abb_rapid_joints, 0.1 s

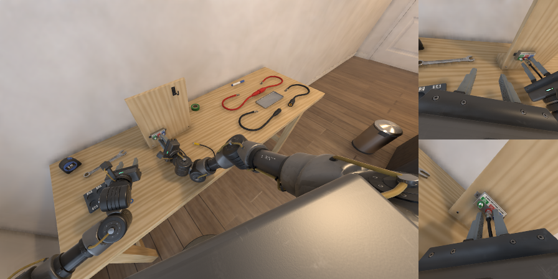R joints 54 1 -124 56 59 -41 -166, 677 24 934, 95 30 0, 16 -50 85, 23. L joints 24 30 -69 116 59 -57 -167, 561 181 967, 91 -4 -42, -4 -100 0, 50. Torso joints 843. Base. Camera 121 -28 1534, 59 -23 -77, -36 -93 0
T_ROB_R: MoveAbsJ [53.9,1.4,-123.9,56.0,59.2,-41.3,-166.2], vmax, fine, tool0;
T_ROB_R: g_MoveTo 22.9;
T_ROB_L: MoveAbsJ [23.7,29.7,-68.7,115.9,58.9,-56.8,-167.5], vmax, fine, tool0;
T_ROB_L: g_MoveTo 50.4;
Set_torso [843.1];
Set_base [0.0,0.0,0.0];

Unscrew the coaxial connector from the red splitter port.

T_ROB_R: MoveAbsJ [50.6,2.5,-115.4,56.5,58.0,-35.5,-149.3], vmax, fine, tool0;
T_ROB_R: g_MoveTo 27.9;
